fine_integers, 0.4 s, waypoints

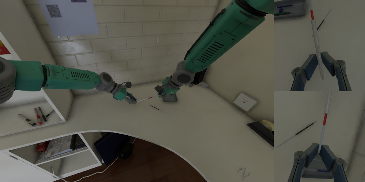R 543 -243 107, 43 17 -89, 90 2 44, 5. L 564 -92 63, -8 -72 -69, -99 11 0, 9. Base. Camera 128 -17 499, 76 -16 -63, -20 -98 0
54269,-24260,10694,19683,20929,6374,524,56413,-9186,6349,16368,-18281,6999,929,0,0,0

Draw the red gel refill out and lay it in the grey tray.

53350,-31013,12766,19842,20906,6339,0,56411,-9282,6334,16370,-18287,6988,34,-3,-3,1
